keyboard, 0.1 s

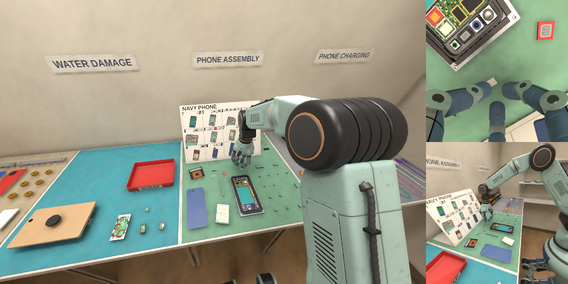R 138 532 476, 0 100 0, -50 0 87, 14, tips 0 -15 146, 13 8 146, -13 8 146. Base. Camera 577, 0 64 77, 100 0 0

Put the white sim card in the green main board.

> thumb 0 -1 1 index 2 2 1 middle -1 1 1
